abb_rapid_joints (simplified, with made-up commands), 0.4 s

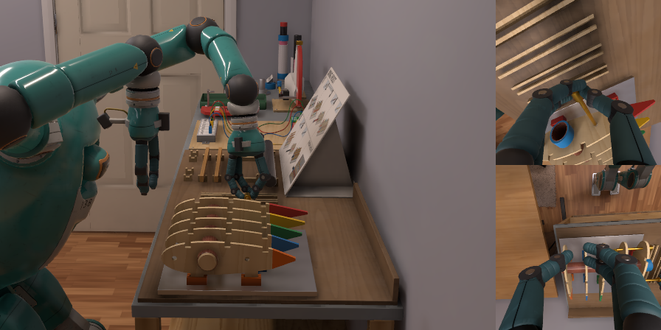R joints 131 111 -74 137 121 -98 -32, 315 -307 201, 0 0 -100, 0 100 0, 15, tips 0 -17 146, 12 15 147, -12 15 146. L joints 135 46 -101 99 -72 61 48, 508 -7 79, 9 -16 -98, 88 -46 15, 0, tips 0 9 144, 12 3 142, -12 -15 147. Torso joints 377. Base. Camera 504 -1585 628, 0 96 -29, 100 0 1
T_ROB_R: MoveAbsJ [130.9,110.8,-74.3,137.0,121.5,-98.4,-32.3], v10, fine, tool0;
T_ROB_R: g_MoveTo 14.7;
T_ROB_R: Set_thumb [0.0,-16.6,145.7];
T_ROB_R: Set_index [11.5,15.3,146.5];
T_ROB_R: Set_middle [-11.5,15.2,146.2];
T_ROB_L: MoveAbsJ [135.0,46.3,-101.2,98.8,-72.5,60.7,47.6], v10, fine, tool0;
T_ROB_L: g_MoveTo 0.0;
T_ROB_L: Set_thumb [0.0,9.1,144.2];
T_ROB_L: Set_index [11.5,3.0,142.1];
T_ROB_L: Set_middle [-11.5,-15.0,146.7];
Set_torso [376.7];
Set_base [0.0,0.0,0.0];

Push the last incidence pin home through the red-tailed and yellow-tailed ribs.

T_ROB_R: Set_thumb [0.0,-16.5,145.2];
T_ROB_R: Set_index [11.5,15.4,146.5];
T_ROB_R: Set_middle [-11.5,14.4,146.1];
T_ROB_L: MoveAbsJ [135.1,44.6,-100.9,97.6,-72.4,60.8,48.3], v30, fine, tool0;
T_ROB_L: Set_thumb [0.0,-7.2,136.0];
T_ROB_L: Set_index [11.5,9.3,138.3];
T_ROB_L: Set_middle [-11.5,8.1,135.5];
Set_base [-0.1,0.1,0.0];
